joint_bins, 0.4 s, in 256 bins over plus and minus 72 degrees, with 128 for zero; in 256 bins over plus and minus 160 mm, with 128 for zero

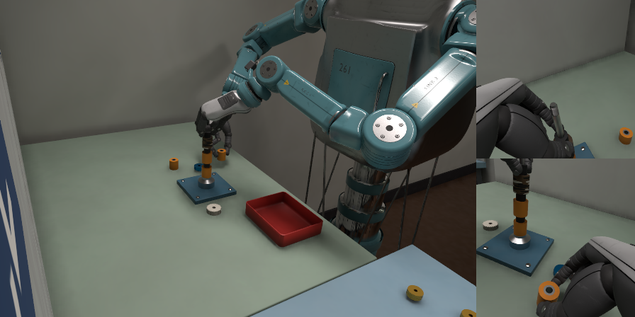R joints 14 69 -48 119 29 -25 72, 390 -234 45, 0 50 -87, 100 1 0, 10, tips 15 29 124, 15 64 125, 7 44 63. L joints 57 6 -67 97 19 -73 86, 492 -122 166, 0 -50 -87, -100 -1 0, 6, tips 15 -32 125, 16 -62 125, 6 -43 75. Torso joints 324. Base. Camera 892 663 514, -48 -76 -43, -86 51 6

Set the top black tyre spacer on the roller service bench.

126 124 127 122 125 131 126 34 127 119 130 127 138 130 128 128 128 128 128 128 128 128 128 128 0 128 122 127 128 131 127 128 128 126 128 128 128 128
